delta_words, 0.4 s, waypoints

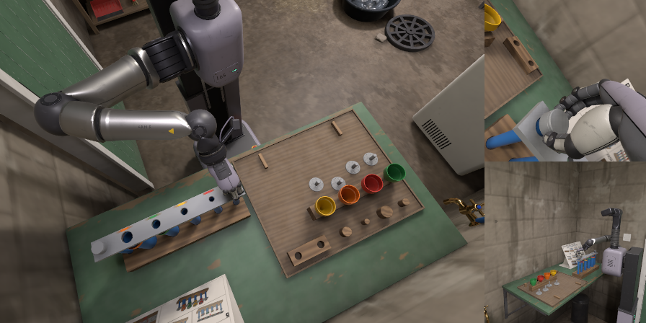R -48 645 175, 0 100 -8, 49 -7 -87, 23, tips 12 20 104, 20 57 105, 5 55 105, -8 36 47. Base. Camera 869, -3 93 36, 100 3 0

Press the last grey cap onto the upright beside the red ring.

R down 10 close 15t502520494i499491497m499490496r500500500 B500500500
